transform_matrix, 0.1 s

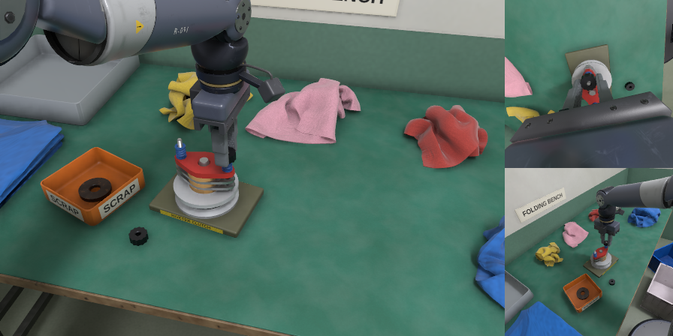R 563 -124 126, 0 -1 -100, -100 4 0, 28. Camera 37 -313 559, 74 21 -64, 27 -96 0
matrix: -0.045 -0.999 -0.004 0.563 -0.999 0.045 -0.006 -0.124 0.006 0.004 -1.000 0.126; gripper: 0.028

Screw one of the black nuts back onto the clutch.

matrix: -0.531 -0.848 0.000 0.564 -0.847 0.531 -0.009 -0.124 0.008 -0.004 -1.000 0.126; gripper: 0.000
